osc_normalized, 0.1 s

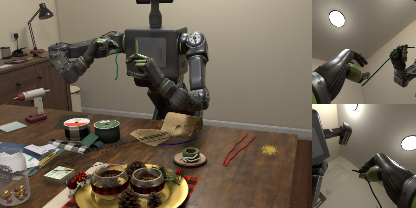R 394 -33 345, -42 91 0, -29 -13 95, 0, tips 15 37 126, 23 51 126, 8 51 127, -10 41 60, -21 40 54. L 557 111 303, 11 -99 2, 3 -2 -100, 25, tips 15 -27 125, 24 -67 125, 6 -67 125, -10 -40 66, -21 -39 59. Camera 1802 731 580, -88 -37 -29, -38 93 -3

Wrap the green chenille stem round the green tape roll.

[0.000, 0.000, 0.000, 0.000, 0.000, 0.000, 0.99, 0.000, 0.000, 0.000, 0.000, 0.000, 0.000, 0.000, 0.000, 0.000, 0.000, 0.000, 0.000, 0.000, 0.000, 0.000, 0.050, -0.015, 0.002, 0.000, 0.000, 0.000, 0.49, 0.000, 0.000, 0.000, 0.000, 0.000, 0.000, 0.000, 0.000, 0.000, 0.000, 0.000, 0.000, 0.000, 0.000, 0.000]
